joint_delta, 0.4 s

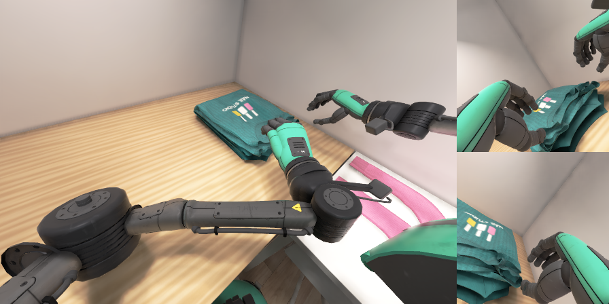R joints 58 120 -62 117 43 11 59, 508 -468 129, 57 11 -81, 81 11 58, 31, tips 15 24 124, 21 70 125, 4 70 125, -12 71 122, -27 72 109. L joints 77 -18 -88 99 -19 -99 81, 421 -274 125, 66 -23 -71, -70 13 -70, 33, tips 15 -23 125, 21 -70 125, 4 -71 125, -13 -71 121, -27 -72 110. Torso joints 143. Base. Head -20 32. Camera 197 -31 380, 63 -29 -72, -33 -94 9

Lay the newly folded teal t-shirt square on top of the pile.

R227568729470476516643501t500500500i500500500m500501500r500500500l500500500 L500501500500500500500499t500500500i500500500m500500500r500500500l499501500 B500500500
